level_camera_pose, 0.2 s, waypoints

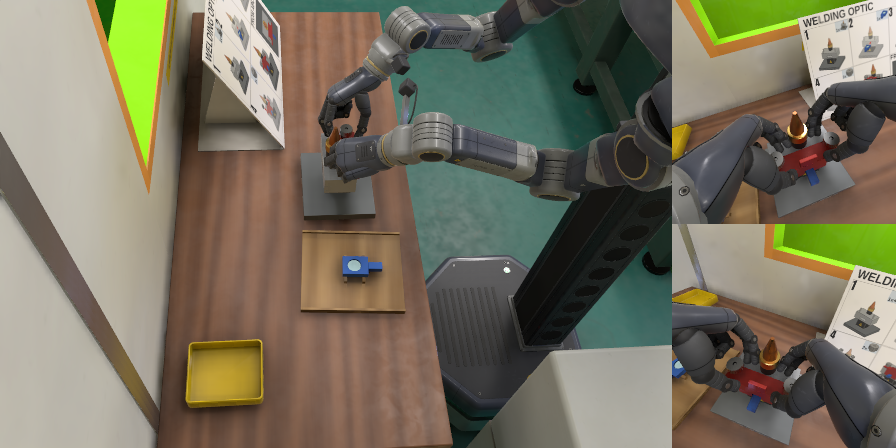R 72 961 866, 3 90 -43, -100 0 -7, 31, tips 15 24 124, 24 69 125, 6 71 126, -10 40 66, -21 39 60. L 82 960 800, -3 90 44, 100 0 8, 32, tips 14 -22 125, 24 -69 126, 6 -69 125, -10 -40 66, -21 -39 60. Base. Camera 1093, 4 83 56, 100 -5 0
R518740466503590457400500493031t500500500i500500500m500500500r500500500l500500500 L520740450497590544600500508032t500500500i500500500m500500500r500500500l500500500 B500500500

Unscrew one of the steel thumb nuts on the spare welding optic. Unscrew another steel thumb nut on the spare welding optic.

R514740474503590456400500493030t500499500i500499500m500499499 L525740443497590544600500508030t501499500
